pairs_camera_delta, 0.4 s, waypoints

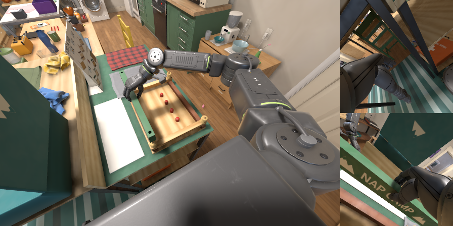R -163 -68 550, -23 66 72, -85 22 -47, 21, tips 11 23 104, 19 56 105, 4 56 105, -9 36 47, -18 35 43. L -324 519 510, 0 56 83, 47 73 -50, 81, tips 13 10 103, 18 -89 104, 3 -90 105, -11 -90 102, -24 -88 86. Base. Camera 1434, 0 -56 -83

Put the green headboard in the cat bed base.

R: position x=+0 y=+3 z=+4 rotation rx=+0.1 ry=+0.0 rz=+0.0 grip=-15 thumb thumb_x=+3 thumb_y=+34 thumb_z=-16 index index_x=-1 index_y=-17 index_z=-6 middle middle_x=+0 middle_y=-18 middle_z=-8 ring ring_x=+0 ring_y=+0 ring_z=+0 little little_x=+0 little_y=+0 little_z=+0 | L: position x=+0 y=+0 z=+0 rotation rx=+0.1 ry=+0.0 rz=+0.0 | base forward=+0 left=+0 turn_left=+0.0
